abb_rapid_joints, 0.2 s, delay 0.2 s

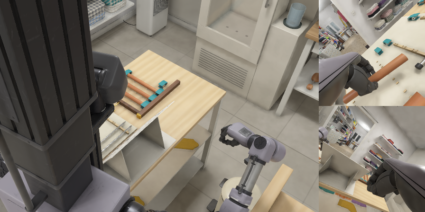R joints 39 27 88 87 -90 -49, 602 -249 1143, 17 47 -87, 30 81 50, 0, tips 14 40 124, 21 50 125, 5 50 124, -12 41 60, -27 39 55. L joints -22 8 120 -28 -86 72, 299 396 881, 0 0 -100, -35 -94 0, 17, tips 15 -31 124, 22 -64 125, 5 -63 125, -11 -40 60, -27 -38 55. Torso joints 533. Base. Camera -299 -384 2231, 62 29 -73, 48 -88 5
T_ROB_R: MoveAbsJ [39.1,27.1,88.0,86.7,-89.9,-48.9], vmax, fine, tool0;
T_ROB_R: g_MoveTo 0.0;
T_ROB_R: Set_thumb [14.2,40.1,124.0];
T_ROB_R: Set_index [20.7,50.2,125.4];
T_ROB_R: Set_middle [5.0,49.6,124.4];
T_ROB_R: Set_ring [-11.6,41.5,60.0];
T_ROB_R: Set_little [-27.3,38.6,55.1];
T_ROB_L: MoveAbsJ [-22.3,7.8,120.1,-28.0,-86.0,72.2], vmax, fine, tool0;
T_ROB_L: g_MoveTo 17.3;
T_ROB_L: Set_thumb [14.9,-31.3,123.8];
T_ROB_L: Set_index [22.0,-63.8,125.0];
T_ROB_L: Set_middle [5.0,-63.4,125.2];
T_ROB_L: Set_ring [-11.4,-40.0,59.9];
T_ROB_L: Set_little [-27.2,-37.8,54.8];
Set_torso [533.4];
Set_base [0.0,0.0,0.0];

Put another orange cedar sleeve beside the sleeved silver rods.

T_ROB_R: g_MoveTo 0.1;
T_ROB_R: Set_thumb [15.8,43.8,122.9];
T_ROB_R: Set_index [20.7,48.7,124.4];
T_ROB_R: Set_middle [5.0,49.0,124.6];
T_ROB_R: Set_ring [-11.6,41.2,59.5];
T_ROB_R: Set_little [-27.4,38.6,55.1];
T_ROB_L: MoveAbsJ [-14.0,22.1,111.4,-10.9,-77.6,62.5], vmax, fine, tool0;
T_ROB_L: g_MoveTo 2.9;
T_ROB_L: Set_thumb [17.0,-45.7,119.3];
T_ROB_L: Set_index [21.0,-55.8,123.1];
T_ROB_L: Set_middle [5.0,-54.9,121.7];
T_ROB_L: Set_ring [-11.4,-41.1,57.2];
T_ROB_L: Set_little [-27.3,-39.2,51.6];
Set_base [-0.1,-0.1,0.0];
